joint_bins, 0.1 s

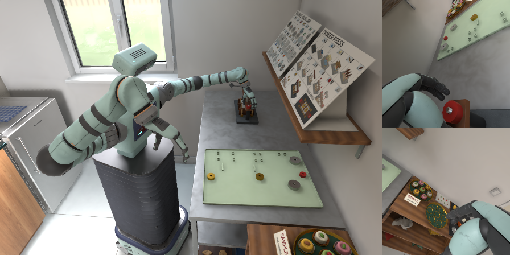R joints 113 92 -58 100 136 -118 77, 454 -326 438, 0 0 -100, 100 0 0, 81, tips 13 -10 103, 18 89 104, 3 90 105. L joints 17 76 11 74 122 -92 -14, 466 563 124, 0 0 -100, -88 48 0, 63, tips 12 -1 105, 20 -77 105, 5 -77 105. Torso joints 233. Base. Camera 750 -751 874, -39 73 -57, 90 44 -4

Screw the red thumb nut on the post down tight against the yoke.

128 128 128 128 128 128 128 255 128 128 128 128 128 128 128 128 128 127 128 129 129 128 128 128 199 128 128 128 128 128 128 128 128 128 128 128 128 128
